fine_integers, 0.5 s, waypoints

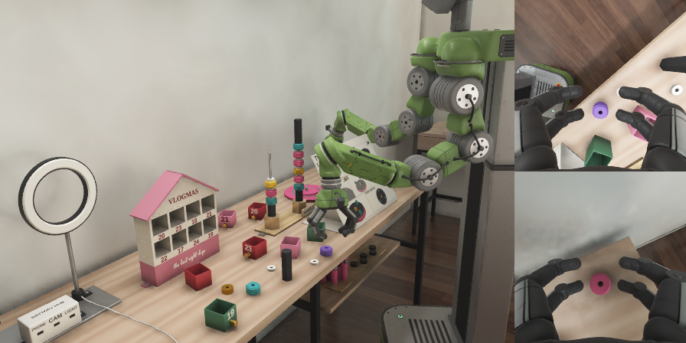R 455 -710 57, 31 -42 -85, -80 -60 0, 49, tips 18 -32 132, 18 33 132, -18 32 131, -18 -33 132. L 438 360 90, -4 14 -99, 95 30 0, 46, tips 18 31 131, 18 -31 131, -18 -31 130, -18 31 130. Base. Camera 454 1598 674, 16 -94 -29, -99 -15 -4
45488,-70972,5714,25176,-12548,7067,4872,1842,-3215,13167,1842,3257,13154,-1842,3228,13110,-1842,-3270,13162,43775,36035,9016,-17897,-24302,-1345,4636,1842,3124,13083,1842,-3112,13071,-1842,-3059,13027,-1842,3071,13036,0,0,0

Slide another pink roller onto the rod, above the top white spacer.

45371,-70673,1552,25165,-12546,7091,4889,1842,-3187,13239,1842,3265,13145,-1842,3235,13101,-1842,-3279,13154,43778,36035,9019,-17898,-24302,-1345,4665,1842,3188,13164,1842,-3038,13061,-1842,-3073,13004,-1842,3096,13044,-1,-2,0
